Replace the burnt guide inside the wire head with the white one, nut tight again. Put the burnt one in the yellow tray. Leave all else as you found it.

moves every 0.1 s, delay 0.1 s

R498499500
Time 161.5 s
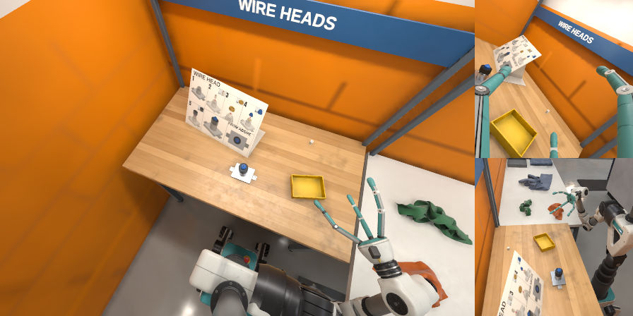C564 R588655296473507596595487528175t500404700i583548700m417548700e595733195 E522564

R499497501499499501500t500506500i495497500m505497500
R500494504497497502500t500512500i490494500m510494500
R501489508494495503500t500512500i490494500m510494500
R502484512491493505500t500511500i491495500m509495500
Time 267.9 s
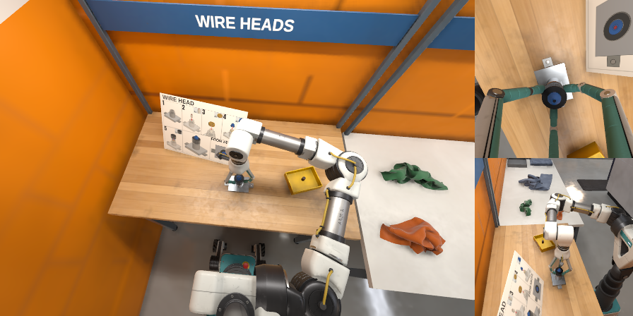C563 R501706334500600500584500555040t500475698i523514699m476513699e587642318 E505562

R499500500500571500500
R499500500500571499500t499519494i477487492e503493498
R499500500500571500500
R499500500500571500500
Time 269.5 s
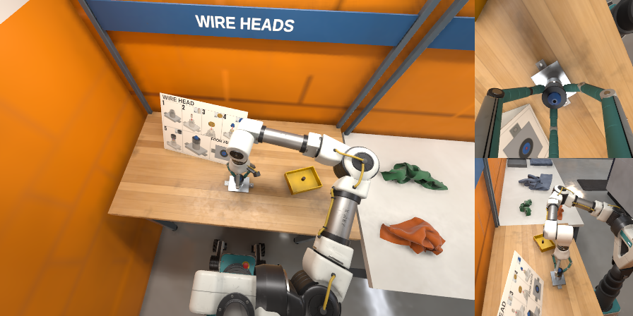C563 R501706334500600500404500470040t500475698i523513699m477513699e588630315 E505562

hold
hold
hold
hold
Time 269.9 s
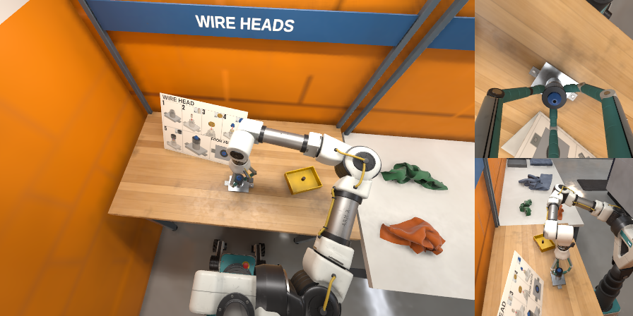C563 R501706334500600500400500502040t500475698i523514699m476513699e588629315 E505562

R499499499
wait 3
R499499499
hold
hold
Rt499519495i478488493m526483490
Rt499513497i485491496m519488494
R498500499t500504499i496498499m506496499
Rt500499500i501500500m499500500
Rt500499500i501501500m499501500
R498500499500498500500t500499500i501501500m499501500
R498500499500493500500t500498500i502501500m498501500
R498500500500484500500t500498500i502501500m498501500
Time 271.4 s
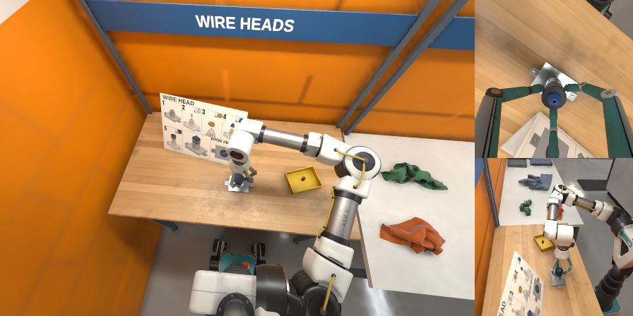C563 R501706334500600500400500500045t500472699i525515699m474514699e588629315 E505562

R499499500500465500500t500498500
R499499500500448500500t500499500i501501500
R499499500500437500500t500499500i501501500m499501500
R499498500500434500500t500498501i502500500
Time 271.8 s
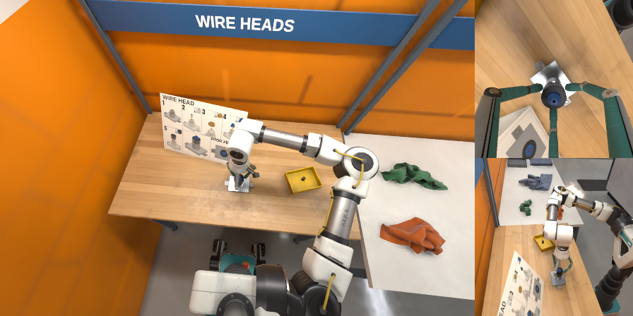C563 R501706334499600500410499457049t500470699i527516699m472515699e588631315 E505562

R499498500500433500500
R498498500501433500500i501500500m500501500e501506501
R498499499501432500500
R498499499501432500500
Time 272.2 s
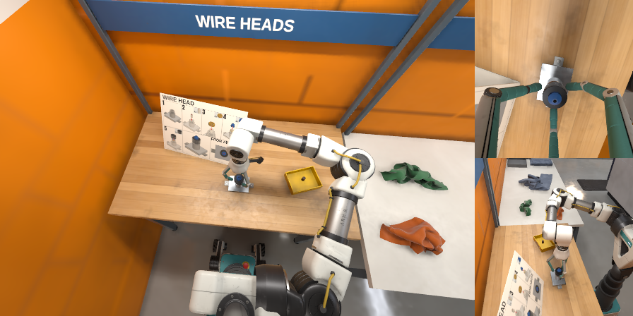C563 R501706335500600500468500405052t500468700i528516699m472516699e588635316 E505562

R498499499500432500500
R498499499500433500500
R498499499500433500500
R498499499500433500500
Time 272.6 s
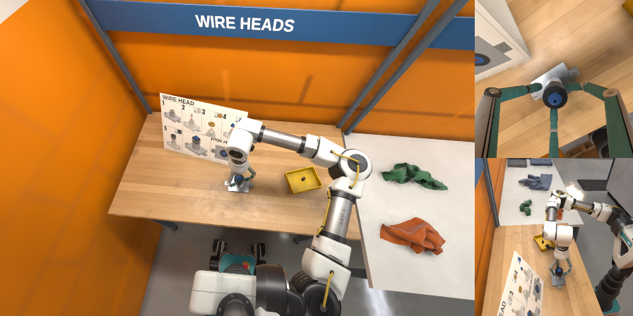C563 R501706334500600500547500412052t500468700i528516699m472516699e587637317 E505562

R499499499500432501500
R499499498500432501500e502506500
R499499498500432500500
R498499498501433500500
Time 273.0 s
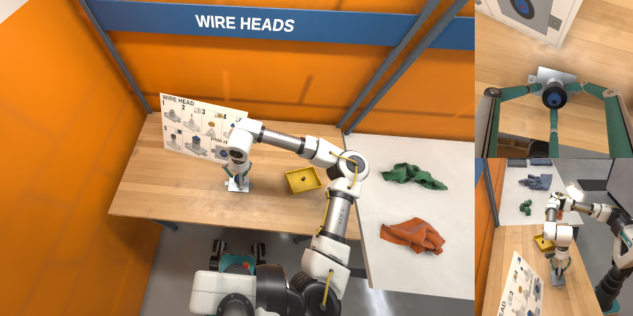C563 R501706334500600499597500474052t500468700i528516699m472516699e587640317 E505562

R498499499501433500500
R499499499500433501500
R500499499500432500500
R499499498500432500500
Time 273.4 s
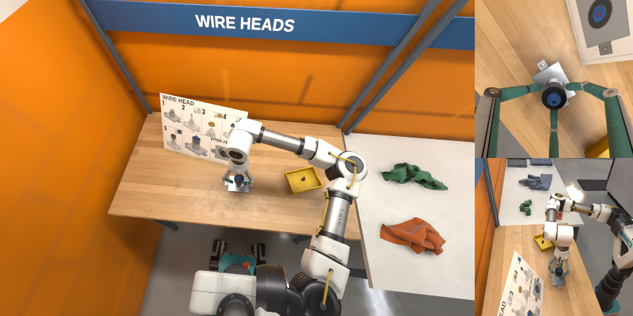C563 R501705334500600500585500552052t500468700i528516699m472516699e587642318 E505562

R499499498500432500500e500504500
R499499498500433500500
R500499499500433500500
R500500499500433500500
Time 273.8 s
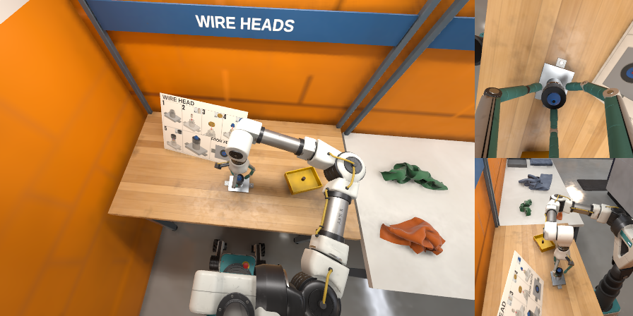C563 R501706334500600500520500598052t500468700i528516699m472516699e587644318 E505562

R499500500500432500500
R499499499500437500500
R499499499500457500500
R499499499500479500500
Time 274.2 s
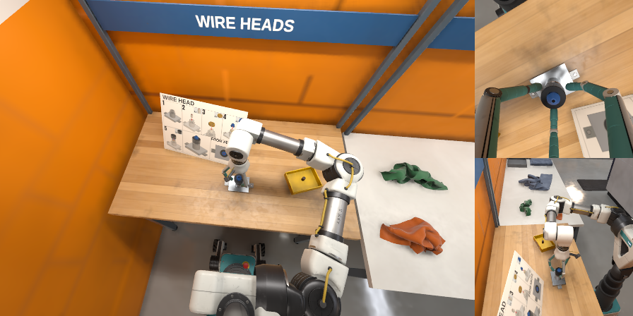C563 R501706334500600500445500583052t500468700i528516699m472516699e587647318 E505562

R499499499
hold
hold
Rt500503500i498499500m503498500
Rt500505500i496498500m504497500
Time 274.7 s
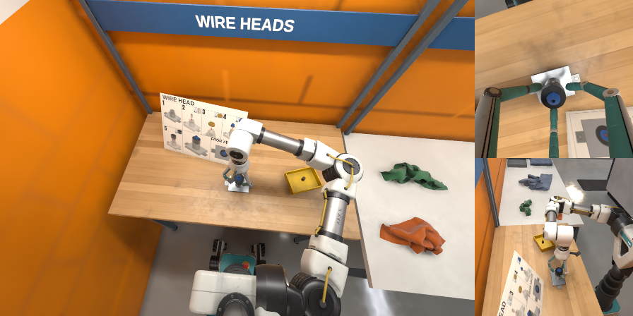C563 R501706334500600500437500577052t500468700i528516699m472516699e587647318 E505562

R499499499500501500500t500505500m504498500
R499499499500503500500t500505500i496498500m504498500
R499499499500510500500t500499500i496498500m501500500
R499499499500520500500t500499500i496498500
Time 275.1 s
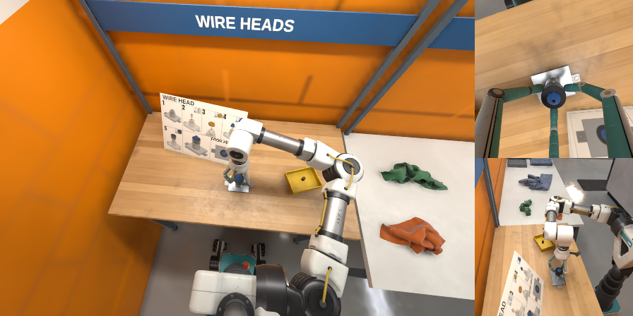C563 R501706334500600500438500579043t500472700i524514699m475515700e587647318 E505562

R499499499500539500500t500506498i495497498m506495498e501496499
R499499499500556499500t500515496i485492495m517489495
R499499499500568499500t500522494i475487491m526484491
R499499499500572500500t500521494i473486490m527483490
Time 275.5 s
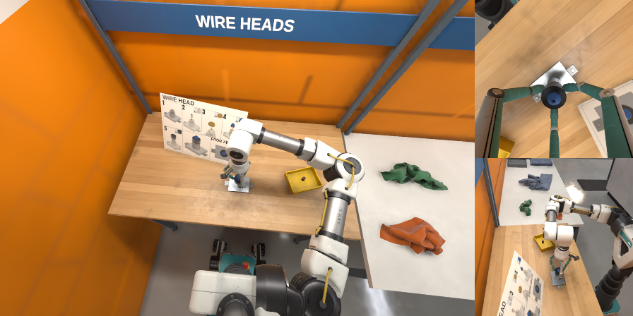C563 R501706334500600500483500598040t500474699i523512699m477515699e587646318 E505562

R499499499500573500500e503494498
R499499499500573500500i473487490
R499499499500572499500
R499499499500572499500i472487490
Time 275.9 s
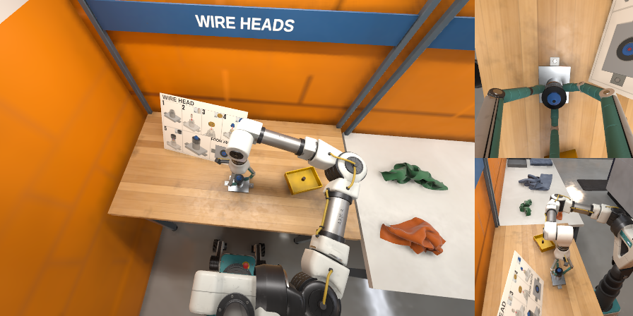C563 R501706334500600500564500576039t500475699i523512699m477515699e587644318 E505562

R499499499500572499500
R499499499500573500500
R499499499500573500500e504492497
R499499498500573500500
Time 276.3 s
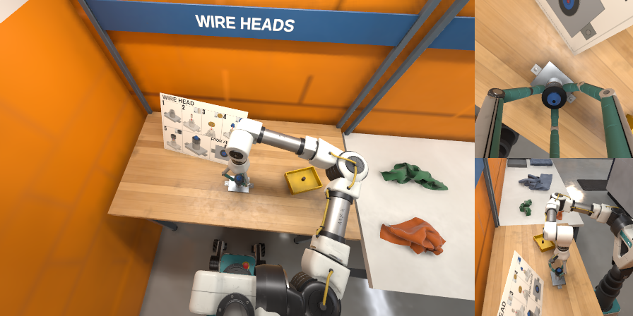C563 R501706334500600500600500500039t500475699i523512699m478515699e587642317 E505562

R499499498500573499500i472488490
R499499498500573499500
R499499498500572499500i472489491
R498499498500572500500
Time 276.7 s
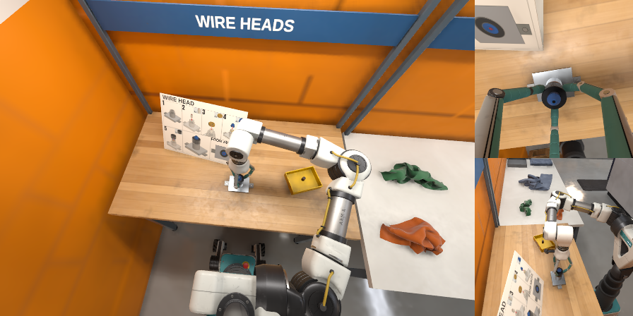C563 R501706334500600500564500423039t500475699i523512699m478515699e588639317 E505562

R498499498500572500500i471489490e501492498
R498499498500573500500
R498499498500573500500
R498499498500573500500
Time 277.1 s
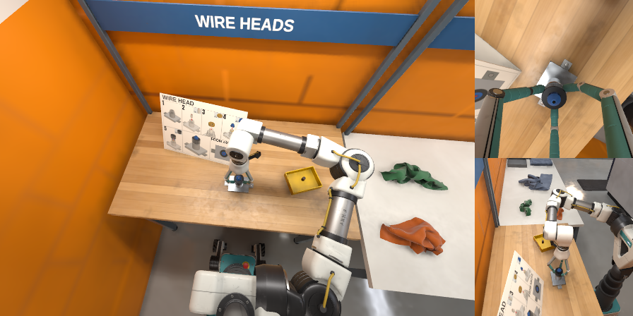C563 R501706334500600500482500402039t500475699i523512699m477515699e588636316 E505562

R498499499500573500500
R497499499500573500500e500488497
R497499499500572500500m527485490
R497498499500568500500
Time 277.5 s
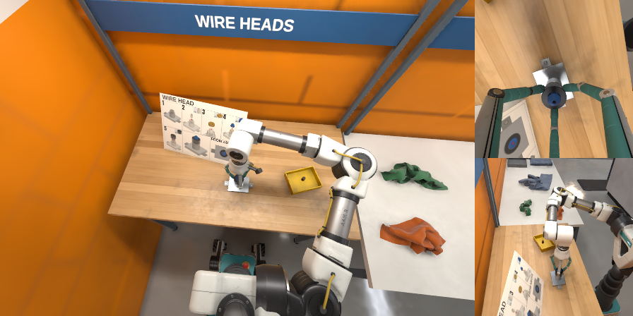C563 R501706334500600500413500451039t500475699i523512699m477514699e587633316 E505562

R497499500499548500500
R497498500500525500500
R498499500500508500500
hold
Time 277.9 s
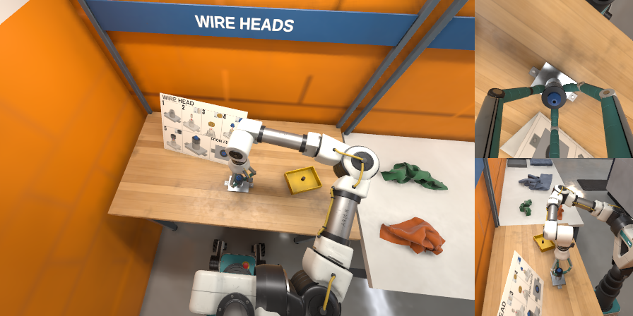C563 R501706334500600500400500502039t500475699i523512699m478515699e587629315 E505562

hold
Rt500515496i478492493m520488493
R497498500500499500500t500505499i492497498m507496498
Rt500499500i501500500m499500500
R497499500500497500500t500499500i501501500m499501500
R498499499500493500500t500499500i501501500m499501500
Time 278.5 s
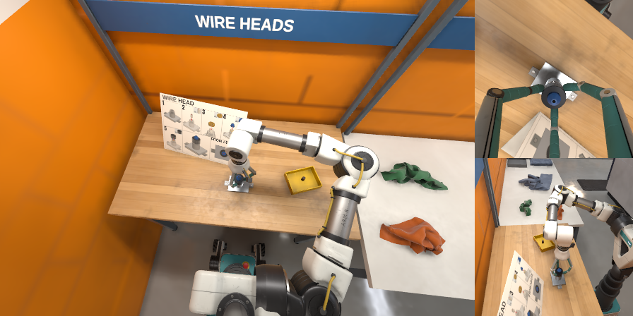C563 R501706334500600500400500502043t500472699i525512699m476515699e587629315 E505562

R499499499500485500500t500499500i501502500m498502500
R499499499500467500500t500498500i503502500m497502500
R499499499500449500500t500498500
R499499499500438501500
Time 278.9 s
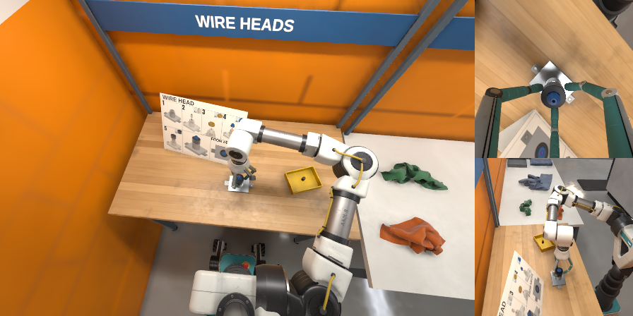C563 R501706334500600500403500477049t500470699i527514699m474517699e587630315 E505562

R499499499500434501500t500499500i500501500m499500500
R499499499500433500500t500499500i500501500m499499500e503509501
R499499499501432500500t500499500i500501500m499499500
R499499499501432500500t500499500
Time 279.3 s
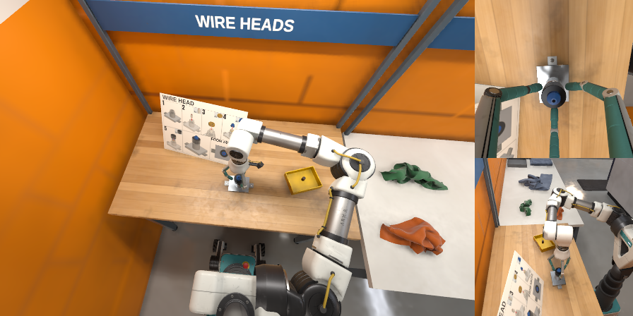C563 R501706334500600500448499415051t500468699i528515699m472517700e588634316 E505562

R499499499500432500500
R499499499500432500500
R499499499500432500500
R499499499500432501500e502506500
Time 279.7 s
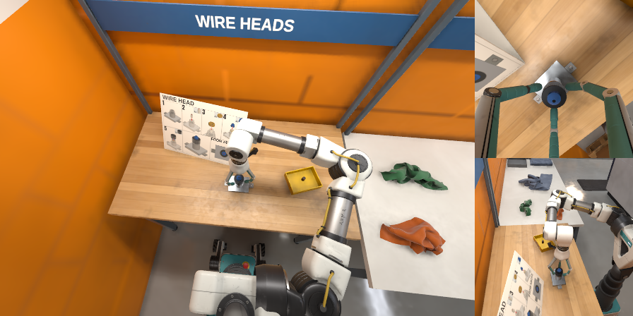C563 R501706334500600500527500404052t500468699i528516699m472517700e588637317 E505562

R499499499500432501500
R499499499500432501500
R499500499501432500500
R499500499501432500500
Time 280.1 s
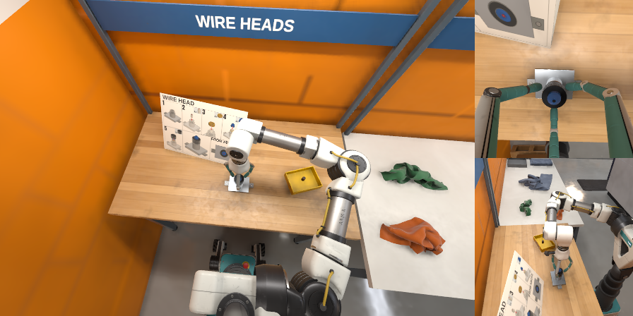C563 R501706334500600500589500454052t500468699i528516699m472517700e588639317 E505562

R499499499501432500500
R498498499500432500500
R499499499500433500500
R499499499500433500500e501505500
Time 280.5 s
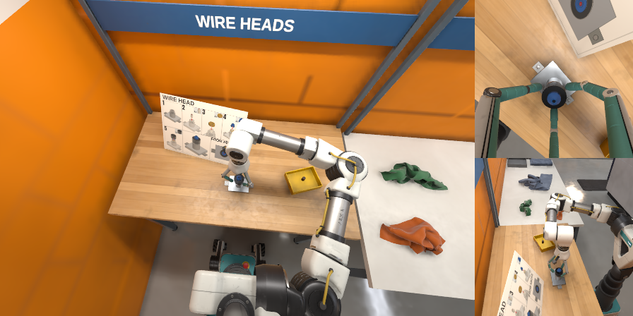C563 R501706334500600500594500534052t500468699i528516699m472517700e587642318 E505562

R499499499500432501500
R499499499500432500500
R499500499500432500500
R499499499500432500500
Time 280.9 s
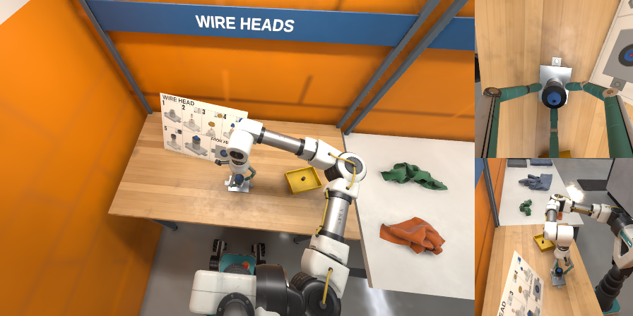C563 R501706334500600500540500592052t500468699i528516699m472517700e587644318 E505562

R499499499500432500500
R499499499500432500500e501503500
R498499499500436500500
R498499499500455500500
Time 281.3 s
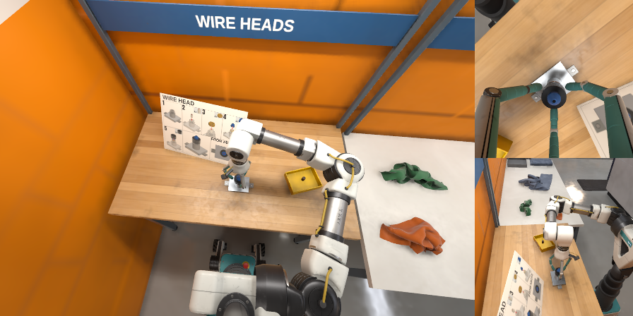C563 R501706334500600500460500592052t500468699i528516699m472517700e587646318 E505562

R498499499500477500500
R499499499
hold
hold
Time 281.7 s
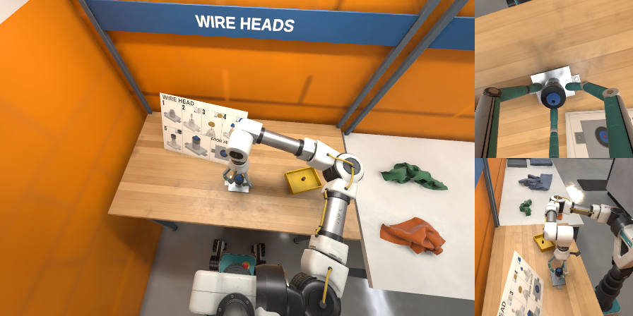C563 R501706334500600500435500576052t500468699i528516699m472517700e587646318 E505562

Rt500502500i498499500m502498500
Rt500504500i496498500m504497500
R499499499500501500500t500504500m504497500
R499499499500503500500t500504500i496498500m504498500
R499499499500510500500t500499500i496498500m501500500
R499499499500521500500t500499500i500501500
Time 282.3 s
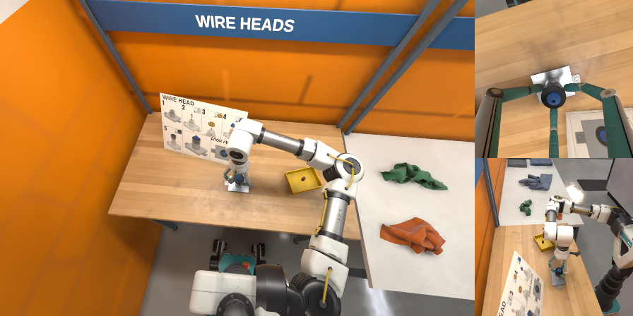C563 R501706334500600500436500577044t500471699i524514699m475514700e587646318 E505562

R499499499500539500500t500508498i491496498m510493497
R499499499500556499500t500516496i481490494m520488494
R499499499500567499500t500521494i474485490m527483490
R499499499500572499500m526482490
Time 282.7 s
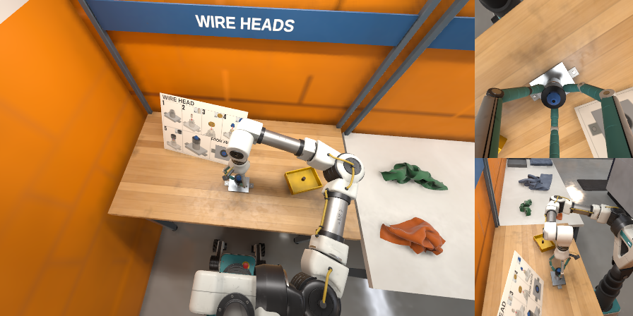C563 R501706334500600500471500596041t500473699i523513699m478515699e587646318 E505562

R499499499500573500500m525482490e503494498
R499499499500573500500i475487491
R499499498500573500500i474487491
R498499498500573499500
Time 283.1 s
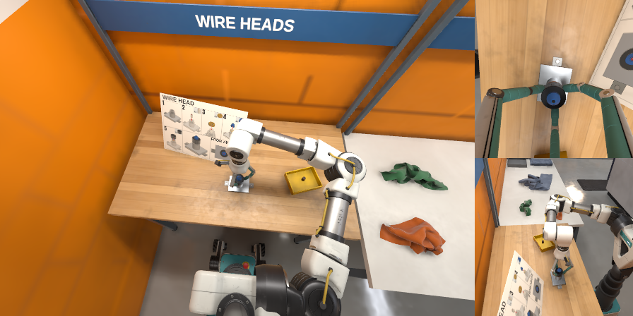C563 R501706334500600500554500584039t500474698i522512699m478515699e587644318 E505562

R498499498500573499500
R498499498500573499500
R498499498500573500500m525481490e502493498
R499499498500573500500
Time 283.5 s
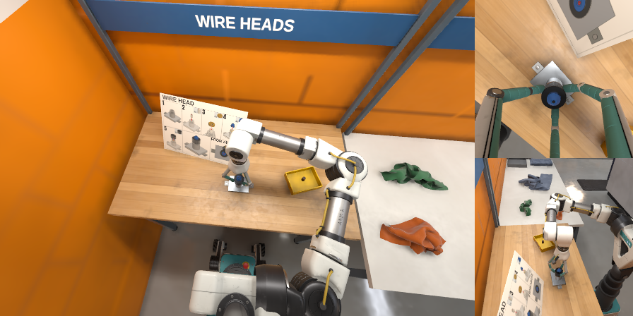C563 R501706334500600500599500512039t500474698i522513699m478516699e587642317 E505562

R498499498500573500500
R498499499500572500500
R498499499500572499500
R498499499500573499500i473487491m524480490e501491498
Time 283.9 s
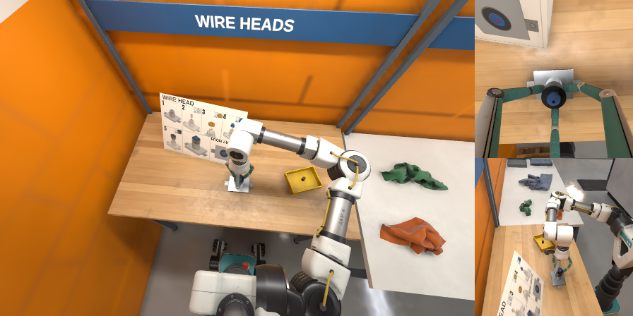C563 R501706334500600500572500431039t500474698i522513699m478515699e588639317 E505562

R498499499500573499500
R498499499500573500500
R498499499500573500500
R498499499500573500500
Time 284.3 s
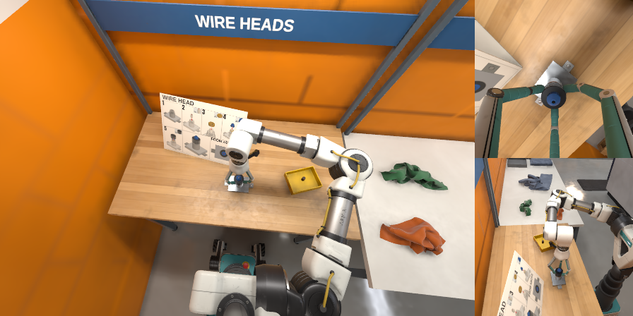C563 R501706334500600500494500400039t500474698i522513699m478515699e587636317 E505562

R498499499500573500500e500488497
R498499500500573500500
R498499500500573500500
R498499500500569500500
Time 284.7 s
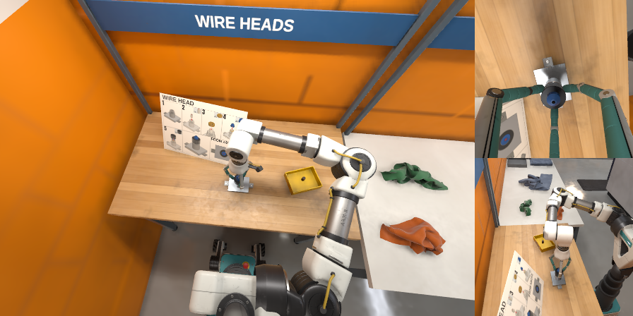C563 R501706334500600500419500441039t500474698i522513699m478514699e587632316 E505562

R498499500500549499500
hold
R498499500500508500500
R499499500i475488491m525482490
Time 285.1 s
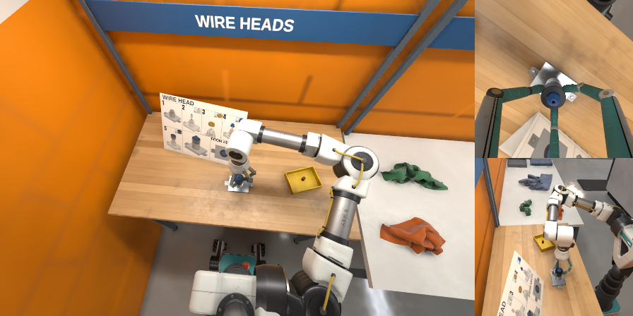C563 R501706334500600500400500501039t500473698i522513699m477514699e587630315 E505562

hold
Rt500515496i481491494m519486493
Rt500505499i493497498m507495498
R499499500500499500500t500499500i501500500m499500500
Rt500499500i501501500m499501500
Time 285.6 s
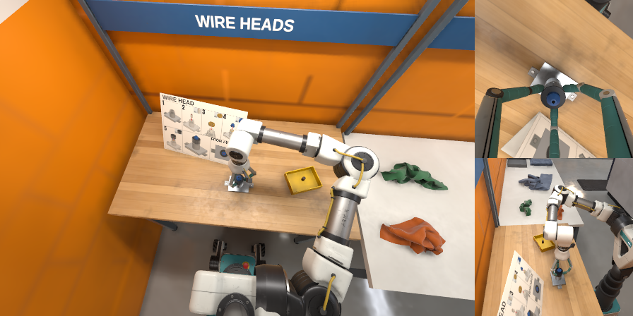C563 R501706334500600500400500503041t500472699i522513699m477514699e587630315 E505562

R499499500500497500500t500499500i501501500m498501500
R499499499500493500500t500498500i501501500m498501500
R499499499500485500500t500497500i502501500m497501500
R499499499500467500500m498501500
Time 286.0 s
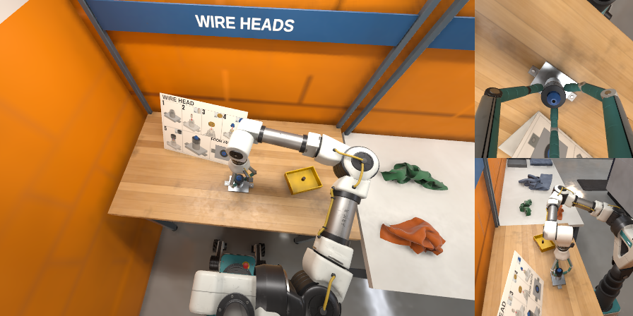C563 R501706334500600500400500498046t500470699i525514699m475516700e587630315 E505562

R499499499500450500500t500499500i503502500m498501500
R499499499501437500500
R499499499501433500500t500500501m499500500
R499499499501432500500t500499501e502509501
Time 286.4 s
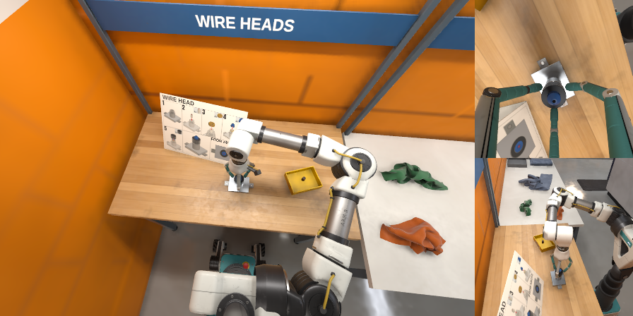C563 R501706334500600500418500442051t500468699i528516699m472517700e588633316 E505562

R499499499500432500500
R499499499500432500500
R499499499500432500500
R499499499500432500500
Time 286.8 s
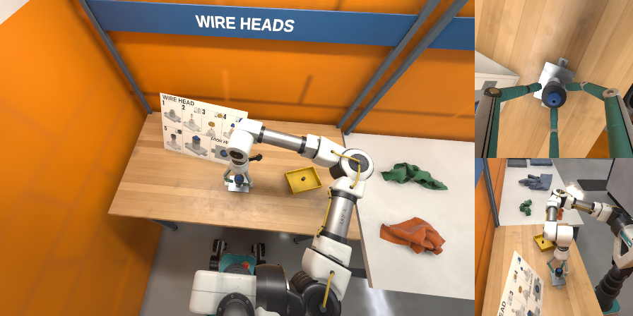C563 R501706334500600500487500401052t500467700i528516699m472516700e588636316 E505562

R499499499500432500500e501507501
R498499499500432500500
R498499499501432501500
R498499499500432501500
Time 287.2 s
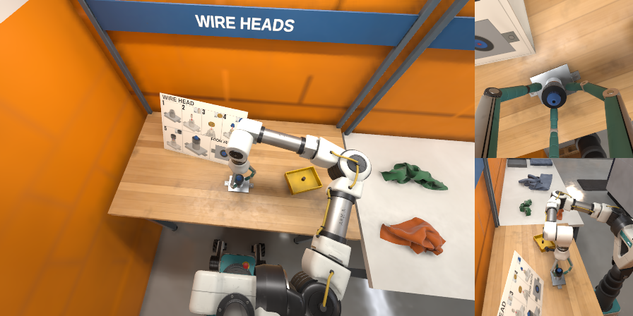C563 R501706334500600500564500423052t500467700i528516699m472516700e587638317 E505562

R499499498500432500500
R500500499500432500500e501506500
R499499499501432500500
R499499499500432501500
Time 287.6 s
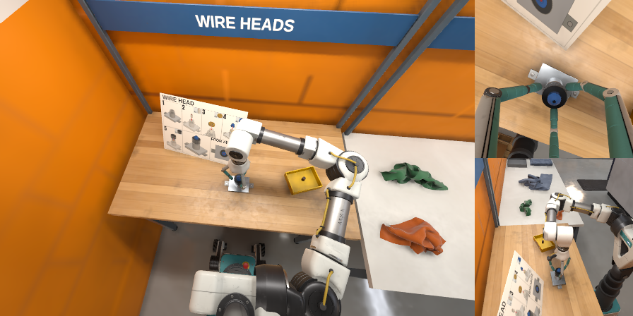C563 R501706334500600500600500494052t500467700i528516699m472516700e587641317 E505562

R499499499500432500500
R499500499500432500500
R499499499500432500500
R498499498500432501500
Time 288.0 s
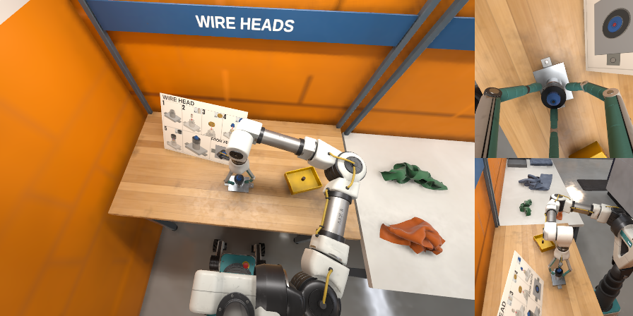C563 R501707334500600500572500569052t500467700i528516699m472516700e587644318 E505562

R499499499500432500500
R499499500500432500500e502504500
R499499499500431500500
R499499499500432500500
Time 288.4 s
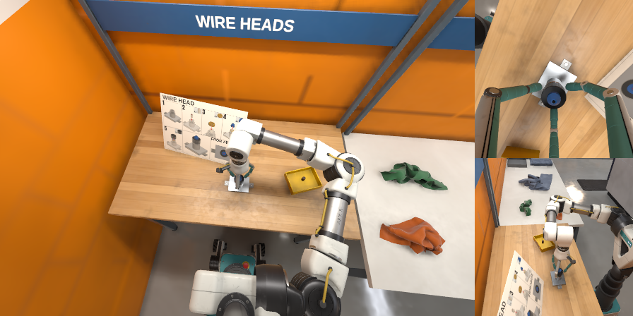C563 R501706334500600500499500600052t500467700i528516699m472516700e587646318 E505562

R499499499500435500500
R499499499500455500500
R498499499500476500500
hold
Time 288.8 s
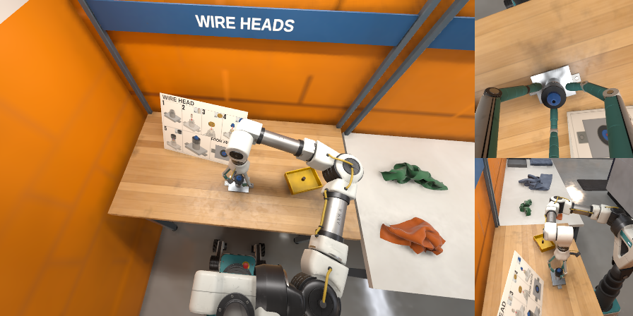C563 R501706334500600500436500577052t500467700i528516699m472516700e587647318 E505562

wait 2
R499499499500501500500t500503500i498499500m502498500
Rt500505500i496498500m504497500
R499499499500502500500t500505500m504497500
R499499499500503500500t500505500i496498500m504498500
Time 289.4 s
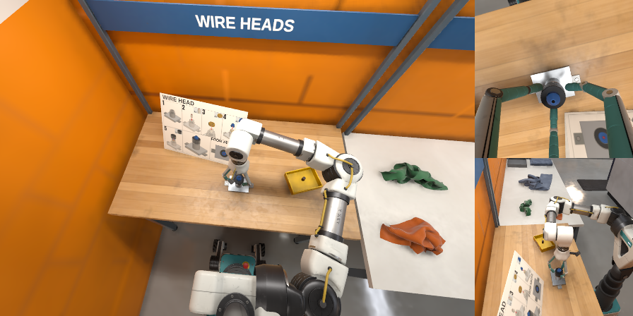C563 R501706334500600500434500575047t500470700i526515699m474515700e587647318 E505562

R499499499500510500500t500500499i496498501m501500500
R499499499500520500500
R499499499500539500500t500506498i495497498m507495498e503496498
R499499499500556499500t500515497i485492495m517489495
